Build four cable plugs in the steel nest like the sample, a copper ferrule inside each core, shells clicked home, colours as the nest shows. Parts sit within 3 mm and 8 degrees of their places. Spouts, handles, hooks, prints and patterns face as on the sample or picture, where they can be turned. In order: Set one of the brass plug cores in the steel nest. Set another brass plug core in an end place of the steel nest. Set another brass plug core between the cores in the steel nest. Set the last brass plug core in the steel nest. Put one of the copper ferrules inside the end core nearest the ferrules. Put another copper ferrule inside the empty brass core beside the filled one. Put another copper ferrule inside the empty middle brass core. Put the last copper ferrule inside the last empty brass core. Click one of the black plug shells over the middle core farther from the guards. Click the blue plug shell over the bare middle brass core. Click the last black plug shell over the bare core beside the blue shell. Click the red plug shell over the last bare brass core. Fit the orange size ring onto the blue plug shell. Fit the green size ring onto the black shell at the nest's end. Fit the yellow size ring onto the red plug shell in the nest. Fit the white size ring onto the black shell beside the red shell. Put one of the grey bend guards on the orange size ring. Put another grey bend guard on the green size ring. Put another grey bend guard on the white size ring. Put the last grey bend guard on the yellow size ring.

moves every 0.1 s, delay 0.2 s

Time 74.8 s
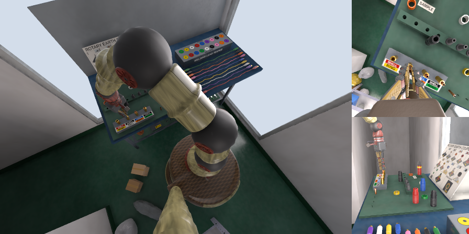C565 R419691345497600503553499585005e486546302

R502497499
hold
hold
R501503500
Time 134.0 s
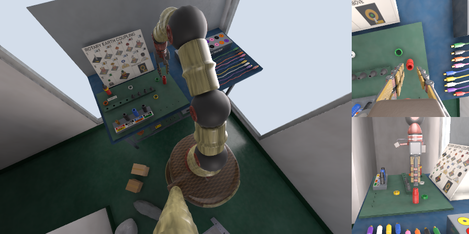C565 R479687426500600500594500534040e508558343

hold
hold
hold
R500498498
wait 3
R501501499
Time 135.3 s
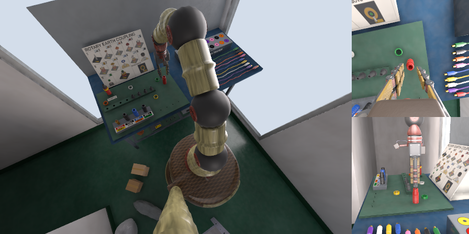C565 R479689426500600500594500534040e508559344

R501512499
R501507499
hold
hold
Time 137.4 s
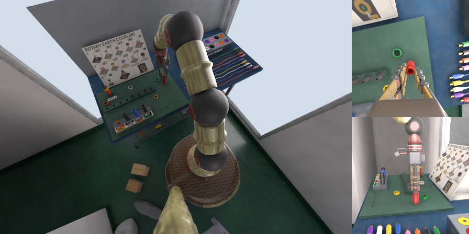C565 R478697425500600500594500533023e507563346

R498483496500498500500
R495479491500497500500
R488474482501495501500
R480473472502494501500
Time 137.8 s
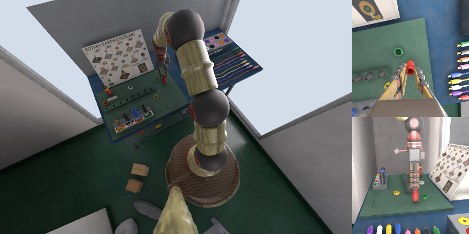C565 R478693424500600500594500535023e507561345

R473473464503491501500
R470477459502489501500
R468481457502488502500
R468484457502487502500
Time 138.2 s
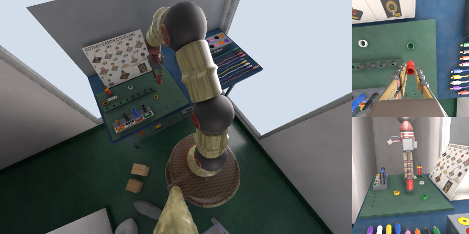C565 R469683413499600504589499545023e506552334

R468485456502486503500
R468485456502486503500
R468487455502486503500
R468488455502485503500
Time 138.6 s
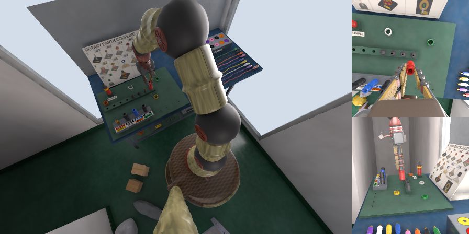C565 R455676395495600508579499561023e504544320

R467489456502485504500
R467488456502486504500
R468489456502487504500
R468490455501488504500
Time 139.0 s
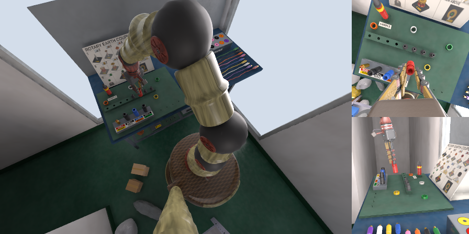C565 R440672377489599510565499576023e503539308

R467492455501489503500
R467492455501490503500
R467494455500492502500
R468495456499494502500
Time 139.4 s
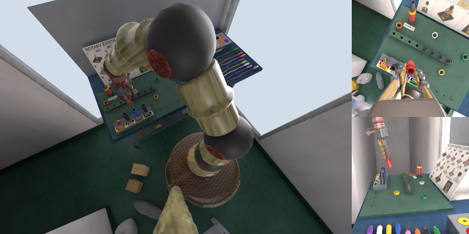C565 R426668358484598511551499586023e503536299

R470498460
R475502465
R482507475
R489511484500500501500
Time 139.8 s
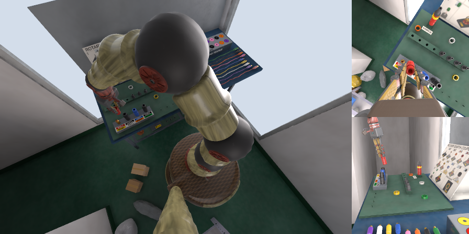C565 R413668341481598510545499589023e499536293

R495511492
R500509497
R502505500
R502503500
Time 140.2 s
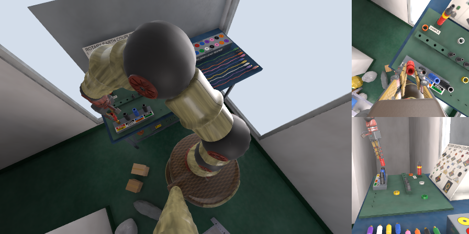C565 R408672335481598510545500589023e495538292

hold
hold
hold
hold
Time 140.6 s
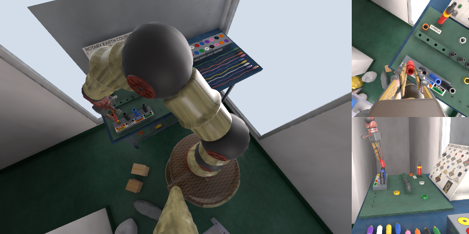C565 R408674335481598510545500589023e494539292

hold
hold
R502498500
hold
R502498500
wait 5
R503509499499500501500
R503518499499500502500
R503518499
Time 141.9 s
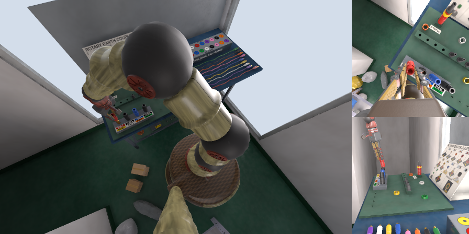C565 R408674335480598510545500589023e494539292

R501509500
R501503499
R501501499
R500500500
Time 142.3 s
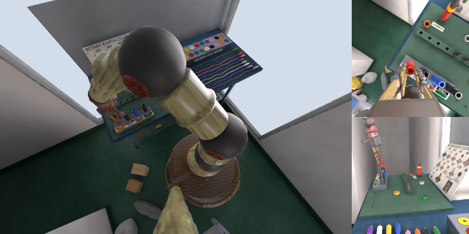C565 R409681335479597509545501589023e492541294

R498499502499500499500
R494499504497500493500
R492499505494500488500
R492500504494500487500
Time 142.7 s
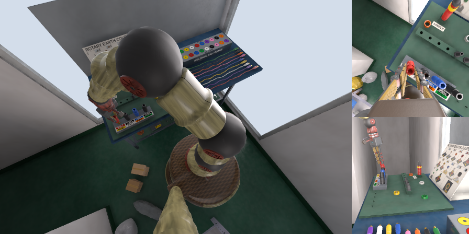C565 R408682336481598508545502589023e490542295

R494501503495500490500
R498500501497500494500
R502500499
R503499499
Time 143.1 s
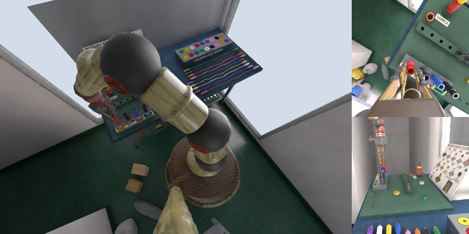C565 R405683337498600499545501589023e481547299

hold
hold
hold
hold
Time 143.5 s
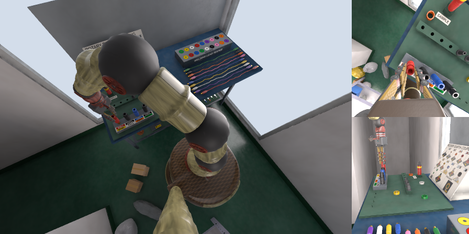C565 R404683337498600499545501589023e479548300

hold
R502502499
R502507499
R502511499
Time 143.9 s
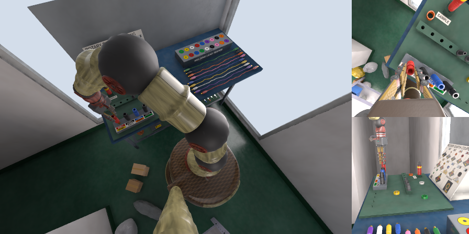C565 R405683337498600499545501589023e479548300

R501510500
R501510500
R502510500
R503511499
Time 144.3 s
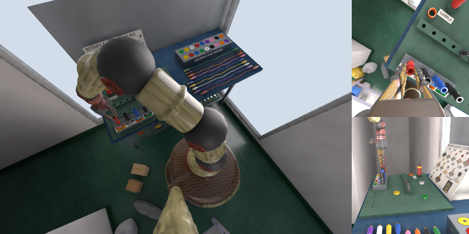C565 R405688337499600499545501589023e478550301

R504510499
R505515498
R505519498
R506522497
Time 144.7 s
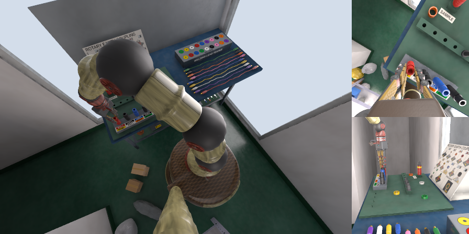C565 R404691338497600500545501589023e475551303

R506524497
hold
R507521497
R506515498
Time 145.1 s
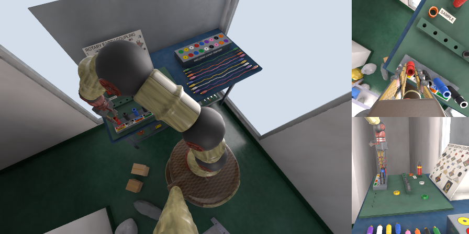C565 R403692338497600500545501589023e473552303

R504508498
R503502499
R503497499
R503496499
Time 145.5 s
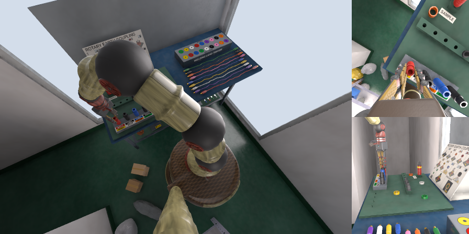C565 R403691338498600500545501589023e474552303

hold
hold
hold
R502497499500500500512
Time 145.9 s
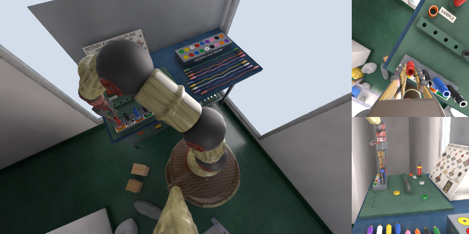C565 R405691337498600499545501589023e476551302

R502498499
hold
hold
hold
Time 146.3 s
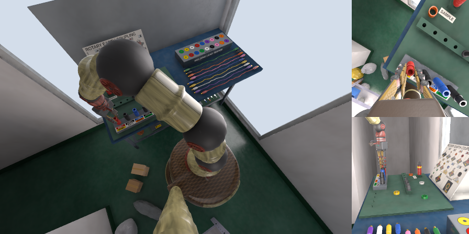C565 R405691337498600500545501589023e477551301

hold
hold
hold
R502495500500500500512
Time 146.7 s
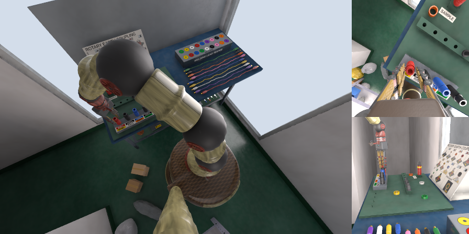C565 R405691337498600499545501589035e476551302

R502491500
R501486500
R500484501
R495483507500502500500
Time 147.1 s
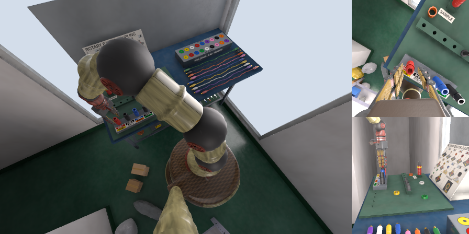C565 R405689337498600499545501589047e477550301

R488485516500504500500
R479492527500507500500
R473499535500510499500
R470504539500513499500
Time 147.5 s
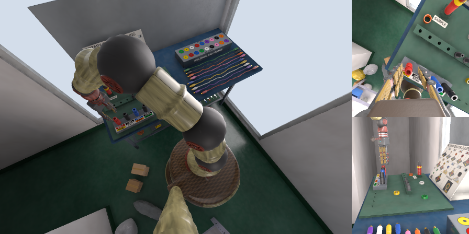C565 R401683342498600500548501587047e477550302

R470505539500514500500
R471507538501514501500
R472508537501514500500
R472511536501513500500
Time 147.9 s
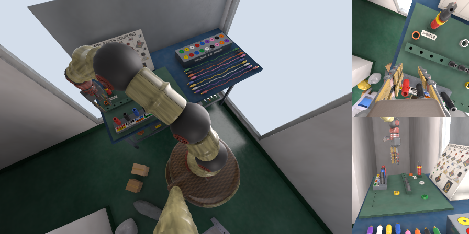C565 R388685358500600499564501577047e468560311

R472515535501511501500
R477517530501507501500
R483518524
R489517515501501501500
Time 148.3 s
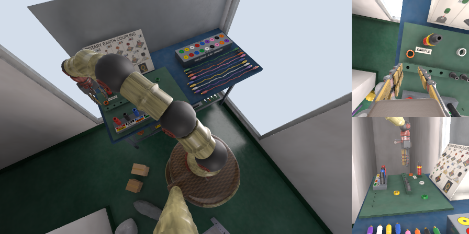C565 R376691373501600499576500565047e458575320

R495516507
R499512501
R501509499
R502505499
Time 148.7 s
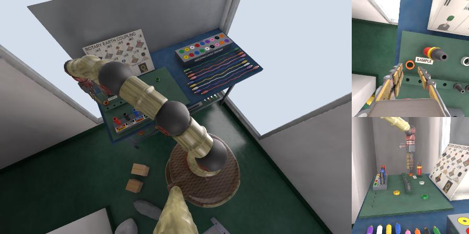C565 R372699379501600500577500563047e453586325

R501503500
hold
hold
R502498499
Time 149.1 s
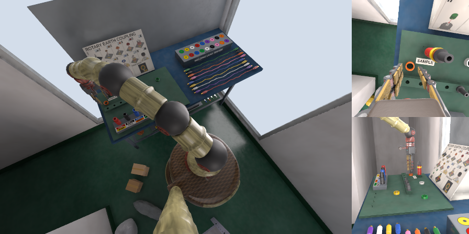C565 R372702379500600500577500563047e452588326

hold
hold
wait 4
R502501499
R501505499
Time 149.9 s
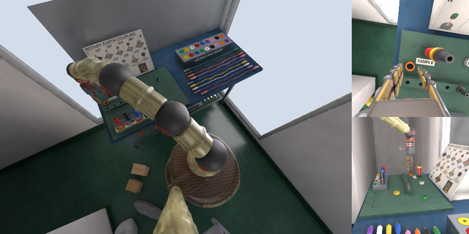C565 R372702379500600500577500563047e453588326

R501510499
R501512499
R502513499
R502510500
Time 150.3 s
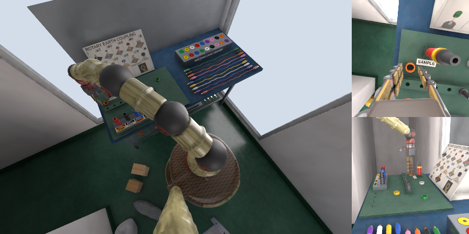C565 R371706379500600500577500563047e452590326

R502507500
R501504500
R501501499
hold
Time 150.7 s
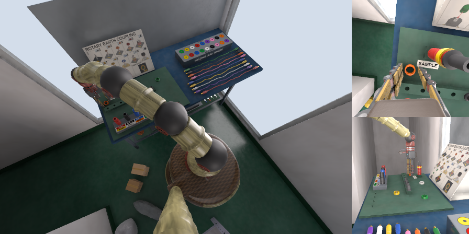C565 R372711379500600500577500563047e451593327

hold
hold
R502498499500500500477
hold
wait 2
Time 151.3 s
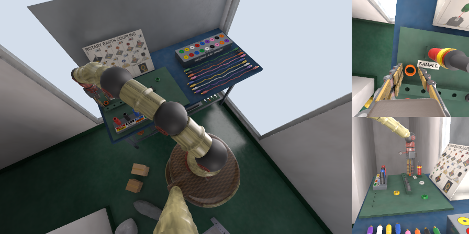C565 R372711379500600500577500563047e451593327

hold
hold
hold
hold
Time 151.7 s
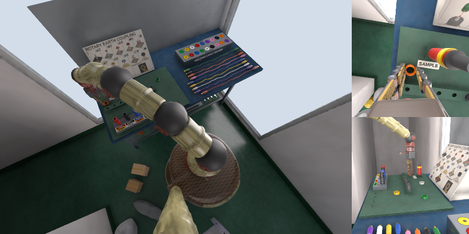C565 R372711379500600500577500563031e451593327

R502498500500500500490
hold
hold
hold
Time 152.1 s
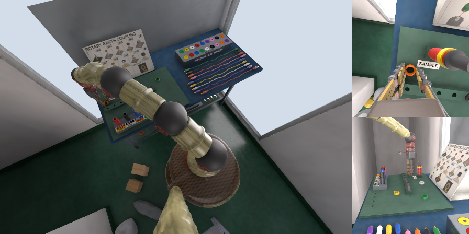C565 R372711379500600500577500563031e451593327

hold
hold
R501494499
R501489499
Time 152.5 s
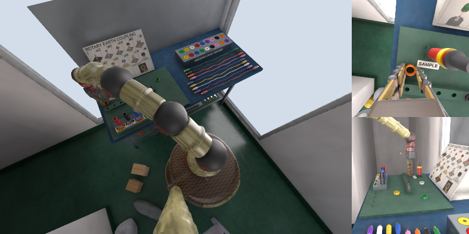C565 R372711379500600500577500563031e451593327

R502483499500499501500
R506479498
R513471495500498500500
R520464491500497500500
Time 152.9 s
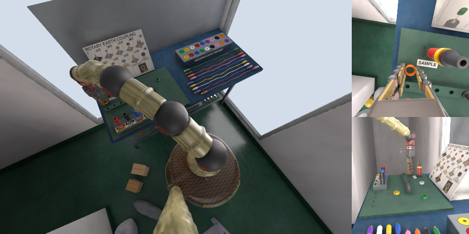C565 R372707379500600500577500564031e452591326

R529462488500496500500
R538465484500495499500
R543471482499495499500
R545475481499495499500
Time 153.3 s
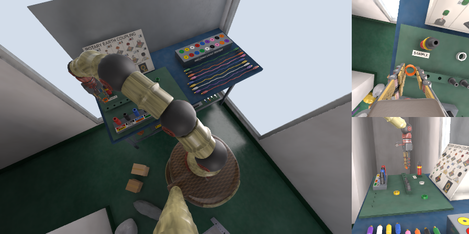C565 R381693375499600501574500568031e459577323

R546479481499494499500
R548481481500494499500
R549482480500495499500
R549483480500495499500
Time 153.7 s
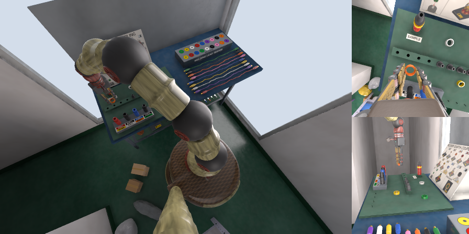C565 R399684367499600500568501573031e471560316

R548485479499496499500
R547487480499497499500
R543491482499498499500
R538494485
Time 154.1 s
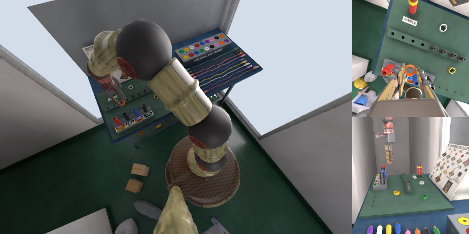C565 R420677358499600500563500578031e489545306

R529500488
R520505492
R510508496
R504509499
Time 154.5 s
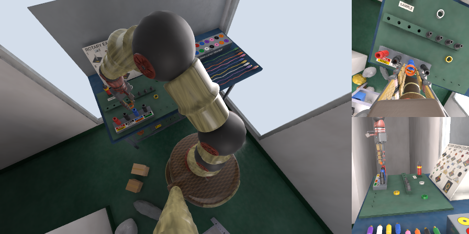C565 R432677353499600500562501578031e495541303

R501507499
R502503499
R502500499
hold
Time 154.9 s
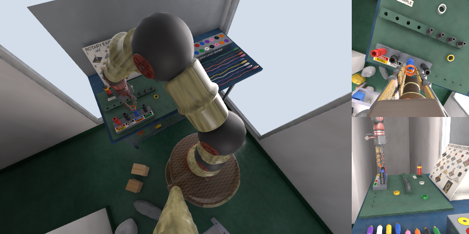C565 R433681352500600500562500578031e496541303

hold
hold
hold
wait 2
R501504500
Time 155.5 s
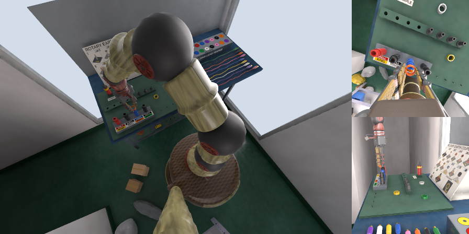C565 R433681352500600500562500578031e495542303

R500509501501500501500
R500510501
R501506500
R502503499
R502501499
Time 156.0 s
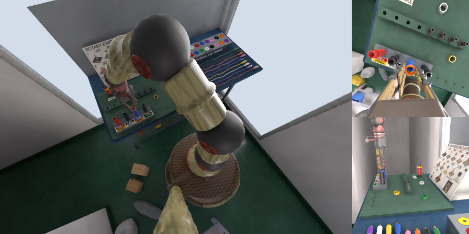C565 R433684353499600500562500578031e494543304

Re492500506
hold
hold
R501498500
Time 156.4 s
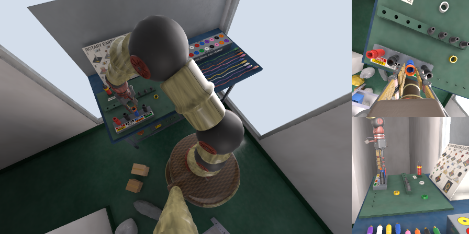C565 R433686353499600501562500578031e493543305

hold
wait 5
R501499499
R501500499
R502501499
